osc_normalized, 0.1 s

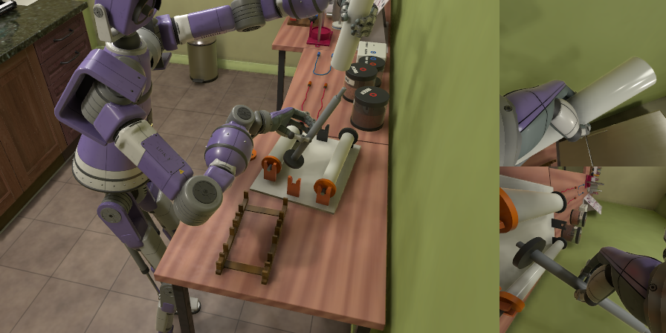R 511 -3 213, 89 -21 -40, 27 96 9, 17, tips 15 31 124, 21 63 125, 4 63 125, -12 62 121. L 588 10 552, -47 -88 -5, -87 45 22, 15, tips 15 -32 122, 21 -65 124, 4 -59 124, -12 -63 119. Base. Camera 409 -1053 954, -5 77 -64, 100 6 -1

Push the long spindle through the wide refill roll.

[0.057, 0.097, -0.068, -0.013, -0.084, -0.008, 0.96, 0.000, 0.000, 0.000, 0.000, 0.000, 0.000, 0.000, 0.000, 0.000, 0.000, 0.000, 0.000, 0.009, -0.046, -0.020, -0.004, 0.011, -0.001, 1.00, 0.000, 0.000, 0.000, 0.000, 0.000, 0.000, 0.000, 0.000, 0.000, 0.000, 0.000, 0.000, 0.000, 0.000, 0.000]
